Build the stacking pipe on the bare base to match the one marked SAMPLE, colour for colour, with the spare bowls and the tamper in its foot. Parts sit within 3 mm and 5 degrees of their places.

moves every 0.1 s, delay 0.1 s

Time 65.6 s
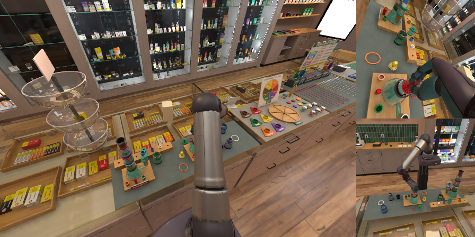C542 R530679406500600500400500510003t515538624i524554625m506558625r490543556l478542551e522575345

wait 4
R499499498
hold
hold
hold
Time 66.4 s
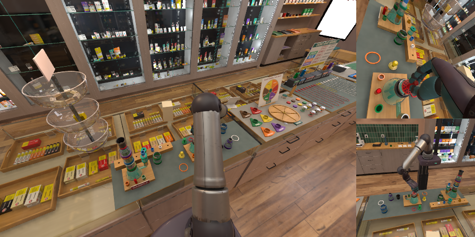C542 R530679406501600500401501510003t515538624i524554625m506558625r490543556l478542551e522575345

R501501498499500503500
R502503497499500504500
R503505497499500504500
R501505498
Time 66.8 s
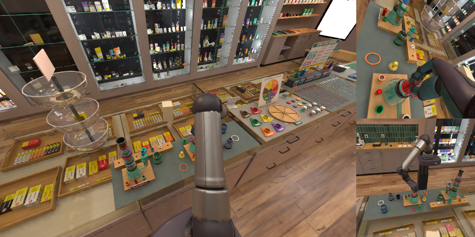C542 R530680405498600499401498510003t515538624i524554625m506558625r490543556l478542551e523576346

R500506498
R500506498
R500507499
R500508499
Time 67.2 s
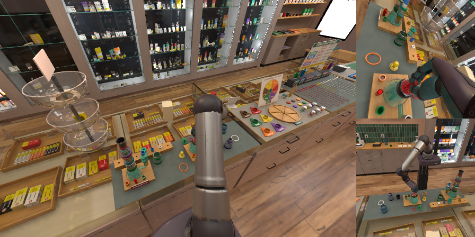C542 R530682405497600499401497510003t514538624i524554625m506558625r490543556l478542551e524578347

R500510498
R500510498t501509498m500494498
R500507498t501507498i499496499m500495498
R500505499
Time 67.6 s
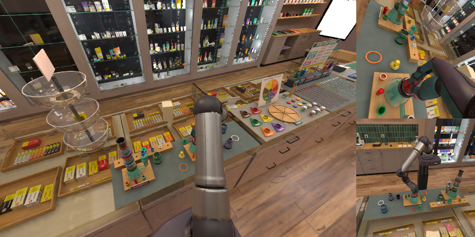C542 R530685405497600499401497510003t514537624i524554625m506558625r490543556l478542551e524580348

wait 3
Rt501504499i499498499m500497499
Rt500501500i500501500m500499500
Rt500498500i500502500m500502500
Rt500496500i500504500m500505500
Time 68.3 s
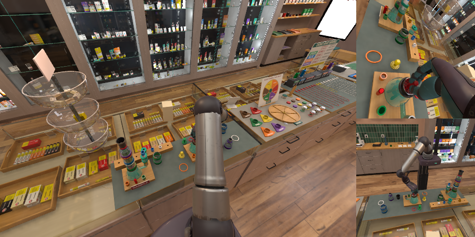C542 R530686405497600499401497510005t514536625i524554626m506558625r490543556l478542551e524580348

Rt500491500i501512501m500510500r500499502l500499501
Ri501514500m500510500r500497503l500499503
Ri500508500m500504500r500498506
Rt501498500i499502499m501499500r500499504l501498506
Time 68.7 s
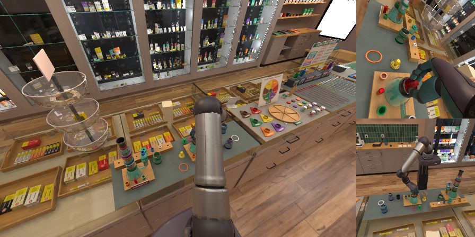C542 R530686405497600499401497510024t514529625i525566626m506568625r490540558l478541553e524580348

Rt501500500i499498500r500500503l501500504
Rr500500502
R500495498i500499500r500500502l500500502
R500486498r500500502
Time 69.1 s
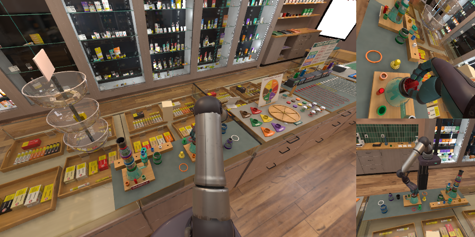C542 R530686405497600499401497510023t515528625i524566626m507566625r490540562l479540557e524580348

R497476497t500489500i500511500m500511501r500500502
R490469495t500477500i500524500m500523500r500500502l501500501
R477469490500499500500t500477500i500523500m500523500r500500502
R460475484
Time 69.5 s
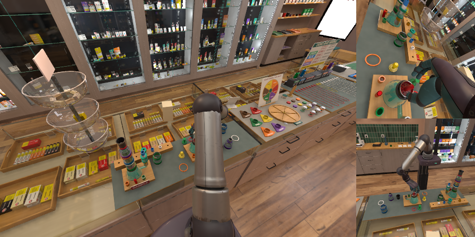C542 R528679405497600499401497510052t515514625i524581626m507581626r490540565l479539559e523577346

R446484480
R438494477500499499500e471477480
R436504478
R436511479500499499500
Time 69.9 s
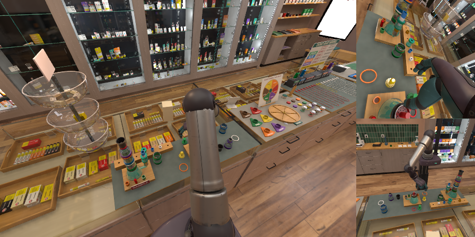C542 R511674399497600499400497509072t515503625i524590626m507590625r490540566l479539559e515568340

R436516480
R436518480500500499500
R436517479
R436516478
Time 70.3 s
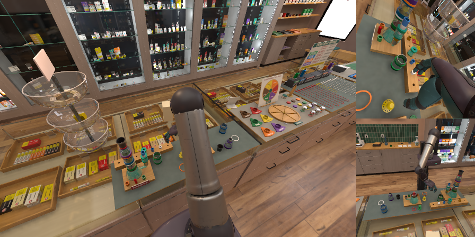C542 R490680392499600499400499508072t515503625i524590626m507590625r490540566l479539559e505565336

R438516478501501499500
R442517479
R452517482
R467517486
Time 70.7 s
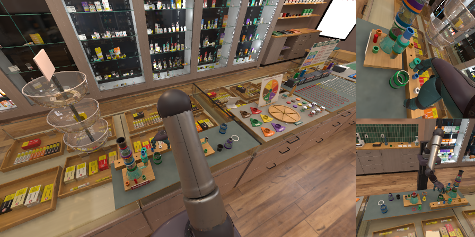C542 R470685386500600500400500509072t515503625i524590626m507590625r490540566l479539559e496565332

R481514492
hold
hold
R500500499
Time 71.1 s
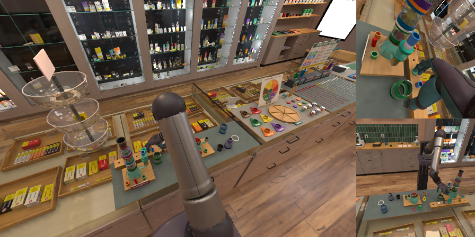C542 R463690383500600500400500509072t515503625i524590626m507590625r490540566l479539559e492567332

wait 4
R502499500
R503499500
hold
hold
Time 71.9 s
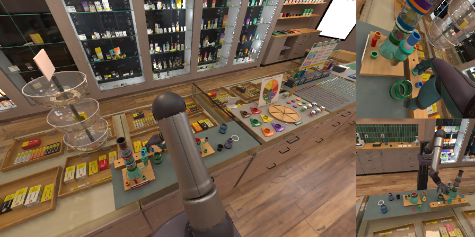C542 R463690383500600500400500509072t515503625i524590626m507590625r490540566l479539559e492567333

hold
hold
R501505499500501500500
R501512499
R501523499e501514513
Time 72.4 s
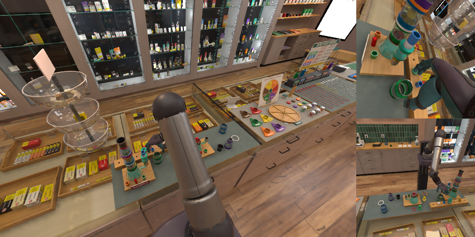C542 R463691383500600500400500510072t515503625i524590626m507590625r490540566l479539559e492567333

R501532499e501521518
R502537499e501524520
R502535499t500503500i500496500m500495500e500525518
R501526499e500519513
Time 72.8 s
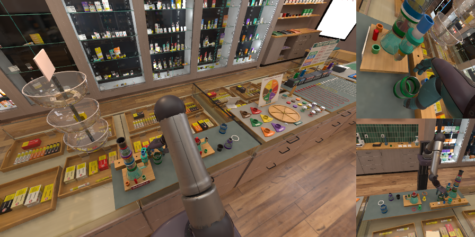C542 R464701383500600500401500510072t515503625i524590626m507590625r490540566l479539559e492573338

R501516499t500503500i500496500m500495500e500513508
R501508499t500503500i500496500m500495500e500506504
Rt500503500i500496500m500495500e500503502
Rt500503500i500496500m500495500
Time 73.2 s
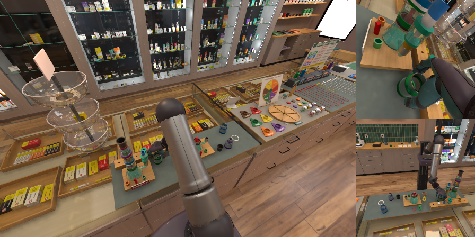C542 R464706383500600500401500510062t515507625i524585626m507584625r490540566l479539559e492578341

Rt500503500i500495500m500495500
Rt500503500i500495500m500495500
Rt500504500i500495500m500495500
Rt500504500i500495500m500501500
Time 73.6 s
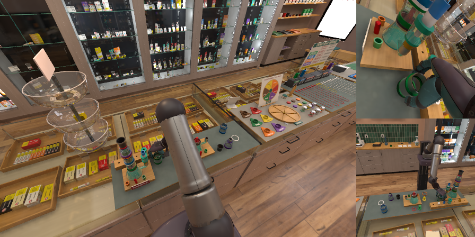C542 R464707383500600500401500510053t515510625i524579626m507578625r490540566l479539559e492578341

Rt500504500i500494500m500502500
Rt500500499i500499500m500499500
Rt500504499i499497499m500495499r500500499
R501494499t501509499i499496499m500493499r500500497l500500497
R502486500t501512499i499494499m500494498
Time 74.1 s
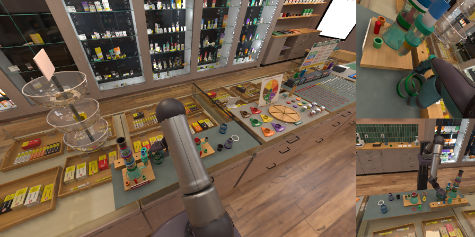C542 R464707383500600500401500510051t515511624i524576626m507577625r490540566l479539559e492578341

R509474502500499500500r500500497
R521464506500498499500t500513499i500493499m499494499r500500497l501500498
R534457510500497500500l501501498
R546455514500496500500r500500497l500501498
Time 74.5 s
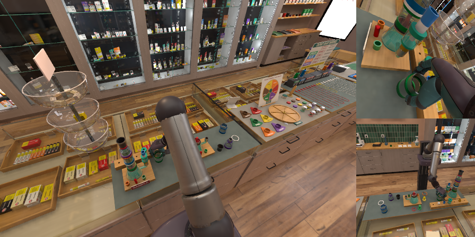C542 R466700384500600500400500509048t515512624i524576625m506575625r490540562l479540556e493574339

R553456516m500494499r500500497l500500498
R557457518500497500500
R558458519r500501498l500500498
R559459519
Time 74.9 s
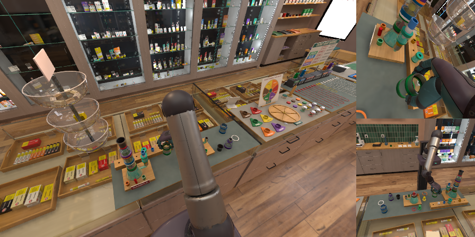C542 R481686389500600500400500506048t515513624i524575625m506575625r491540559l479540554e500567336

R559461520
R560463520r499501499l500501499e526496503
R562468521500501499500e528500506
R565474521500502499500
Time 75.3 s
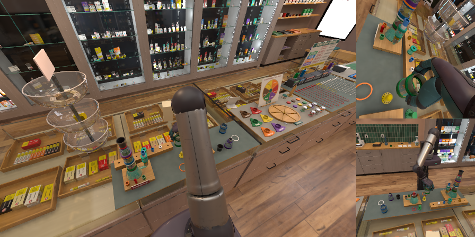C542 R501673396500600500400500505048t515513624i524575625m506575625r491541557l479541552e507564335

R564483521500503500500t501512499r500501499l500501499
R561494519500503500500
R549506515500503500500
R532518509
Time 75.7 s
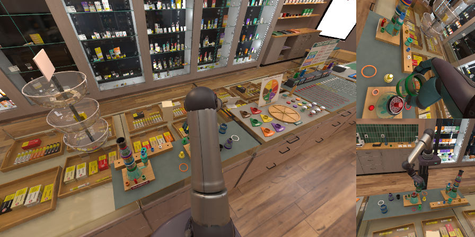C542 R521666403500600500400500508048t515513624i524575625m506575625r490542556l478542551e517567339

R515525504
R505526501500501500500
R501520499
R500511498
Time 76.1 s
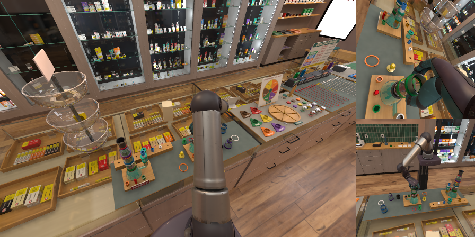C542 R529673406500600500400500509048t515513624i524575625m506575625r490542556l478542551e521573344

hold
hold
hold
hold
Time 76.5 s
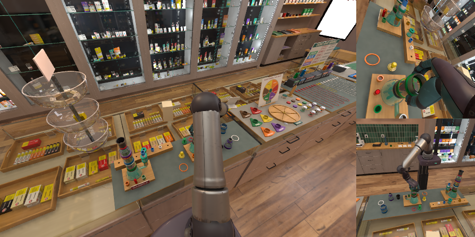C542 R529676406500600500400500510048t515513624i524575625m506575625r490542556l478542551e521574345

hold
hold
hold
R499499498
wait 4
R500501499502500500500
R499503498504500500500
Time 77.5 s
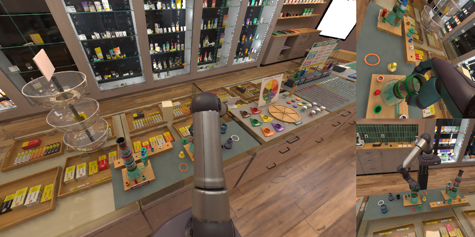C542 R529676406500600500400500510048t515513624i524575625m506575625r490542556l478542551e521574345

R499504498
R499504498
R500505499
R500505499
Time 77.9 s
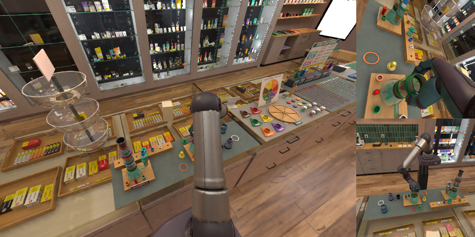C542 R529678406500600503400500510048t515513624i524575625m506575625r490542556l478542551e521574344

R500507499
R500508498
R500508498
R500506498
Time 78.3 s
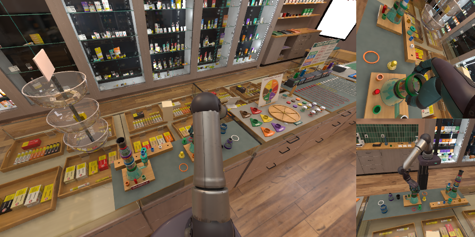C542 R529680406500600503400500510048t515513624i524575625m506575625r490542556l478542551e521575345

R500503499
hold
hold
Rt501509499i499495499m500495498r500501500
Rt500503500i500498500m500498500
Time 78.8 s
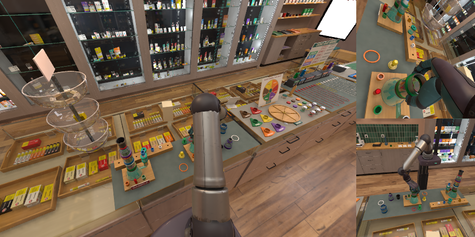C542 R529682406500600503400500510048t515512624i524575625m506575625r490542556l478542551e522576346

Rt500499500i500501500m500501500r500499500
Rt500497500i500504500m500504500r500499500
Rt500495500i500505500m500505500
Rt500492500i500510500m500511500r500499504l501498502
Rt500497500i500508500m500508500l500499502
Rr500499508l501498506
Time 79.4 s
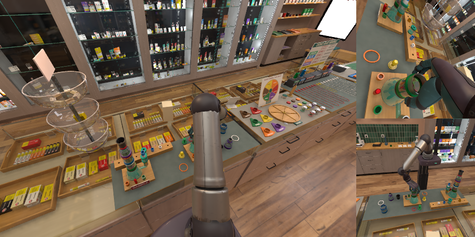C542 R529682406500600503400500510059t515507624i524581625m506581626r490541557l478542551e522576346

R500498499t500502500l500499503
R500490499l501498504
R500481499t500507500i500494500m500494500r500500503l500499504
R500471498t500513500i500488500m500488500
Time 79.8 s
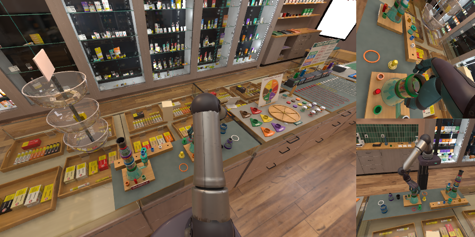C542 R529681406500600503400500510065t515507624i524586625m506587625r490540564l479539556e521576346

R498467497500499500500i500488500m500488500
R488466497500497500500t500504500i499498500m500498500r500500499
R475470496500494500500t500507499i499498500m500498499r500500497l500501498
R457476493500491500500t501511498i499495499m500495498l501500497e482484486
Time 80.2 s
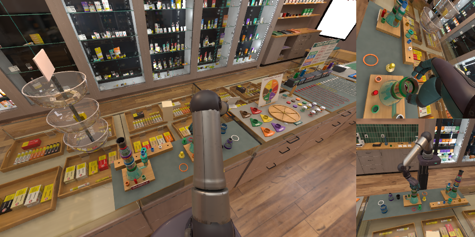C542 R528672406500600504400500509043t515518624i524575625m506575625r490540566l479539560e520571342

R445482491500488499500r500500497l501501497e478486487
R435488489499486500500t500499500i500499500m500500501r500500502l500500502
R432493489499485500500t499494502i501502501m500502502l500500502
R431497488499484500500r500500502
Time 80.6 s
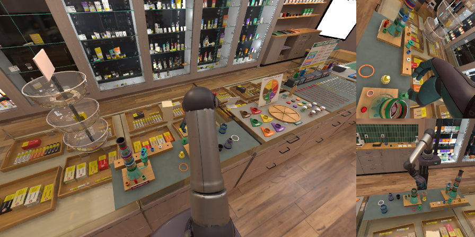C542 R512665404500600503400500497030t516527623i523571625m506571624r490540563l479539557e513565338

R431500488500484500500t500497501r500500501l500500501
R432504487500483500500t500499500
R432508486499482500500
R433513485499482500500
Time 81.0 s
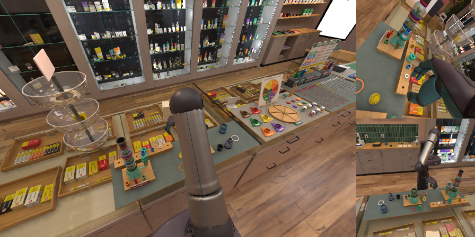C542 R489665400500600503402500478039t515520625i524574626m506574626r490540566l479539560e504565335

R434517484499482500500
R436520483500483500500e473517504
R437523482500483500500e473520504
R438524481500484500500e472522504
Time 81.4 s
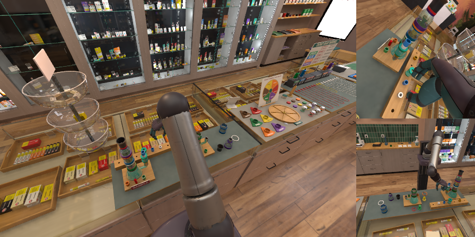C542 R467670395500600502409501459039t515520625i524574626m506574626r490540566l479539560e494570336

R438525481499484500500e470526504
R438524481499485500500e469528503
R438525481500486500500e469530502
R439526481500487500500
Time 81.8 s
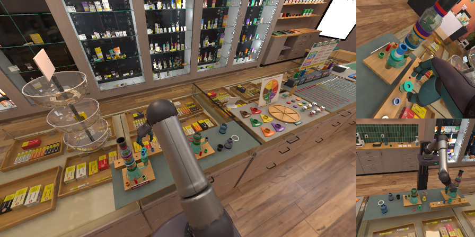C542 R447678389500600501418501443039t515520625i524574626m506574626r490540566l479539560e484577337

R440526481500488500500
R443527482500489500500
R449527484500491500500
R462525487500494500500
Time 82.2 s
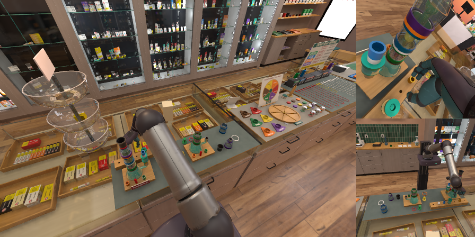C542 R426687383501600500427501431039t515520625i524574626m506574626r490540566l479539560e474588337

R475520491500496501500
R488512495
R496506498
hold
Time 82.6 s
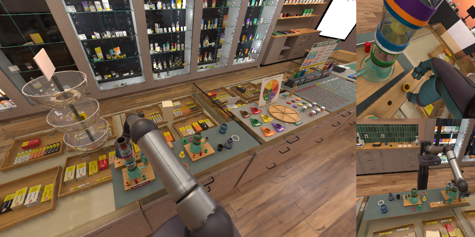C542 R416694380501600500432501427039t515520625i524574626m506574626r490540566l479539560e469597337

hold
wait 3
R503498500
hold
hold
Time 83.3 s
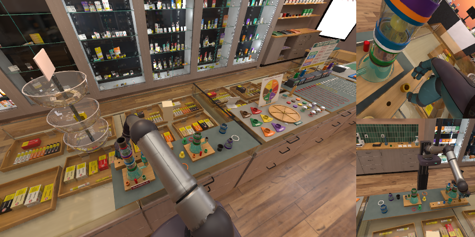C542 R415695380500600500432500427039t515520625i524574626m506574626r490540566l479539560e468598337

hold
hold
R502505500
R502510500
R502517500
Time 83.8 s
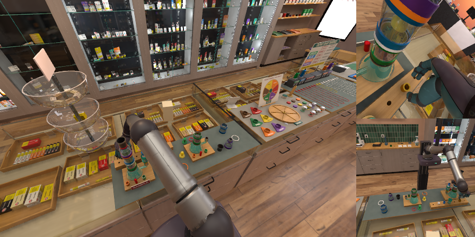C542 R415695380500600500432500427039t515520625i524574626m506574626r490540566l479539560e469598337

R501519500
R501521499
R501520499t500506500i500494500m500494500
R502517499
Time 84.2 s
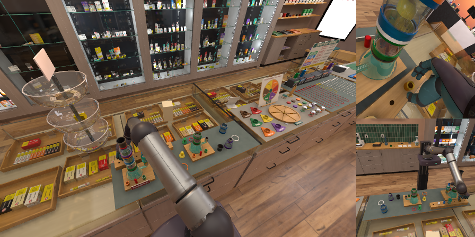C542 R415701380500600500432500427039t515520625i524574626m506574626r490540566l479539560e468602338

R502511500i500494500m500494500
R502506500t500505500i500494500m500494500
Rt500504500i500494500m500494500
Rt500505500i500494500m500494500
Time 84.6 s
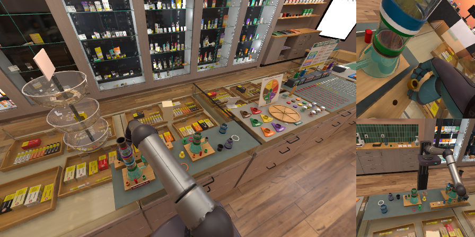C542 R416706380500600500432500427026t515526625i524567626m506567626r490540566l479539560e468606339

Rt500505500i500493500
Rt500502500i500499500m500499499
Rt500504499i499497499m500496498l500500499
Rt501509497i498496498m500494497r500500498l500500498
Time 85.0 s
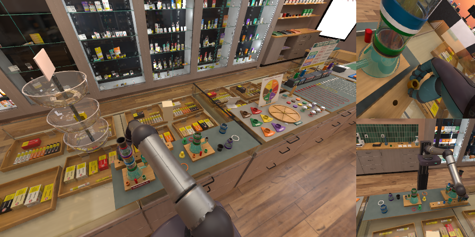C542 R415706380500600500432500427019t515529625i525562626m506563626r490540566l479539560e468606339

Rt501510497i499494498r500500497l501500497
hold
Rr500500497l501501497
R501494499r500500497
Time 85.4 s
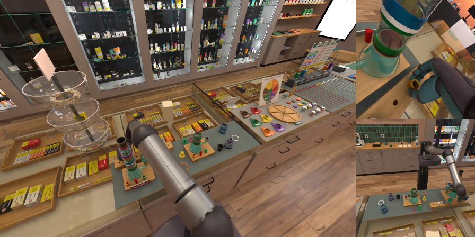C542 R416706380500600500432500427017t515530624i524562626m506563625r491540563l479539557e468606339

R501487499l500500498e503492500
R502478499r500500497l500500498
R502471500500501500500
R507463504500503500500r499500497l500501498
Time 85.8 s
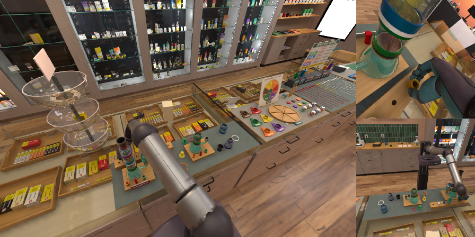C542 R416704380500600500432500427017t515530624i525562626m506563625r491540560l479540555e468604338

R515455510500505500500
R528452518500508500500
R540456526500510500500r500501499l500501498
R550465532500511500500
